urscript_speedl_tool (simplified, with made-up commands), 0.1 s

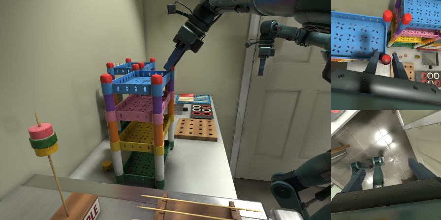R 497 146 912, 0 100 0, 48 0 88, 110. L 14 67 566, -55 82 18, 32 0 95, 34. Base. Camera 379, -1 36 93, 100 2 0

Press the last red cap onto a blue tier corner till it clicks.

right: speedl(in_tool([0.000, 0.000, 0.000, 0.00, 0.00, 0.00]), a=5)
right: rq_move(0)
left: speedl(in_tool([0.000, 0.000, 0.000, 0.00, 0.00, 0.00]), a=5)
left: rq_move(164)
set_base([0.000, 0.000, 0.00])
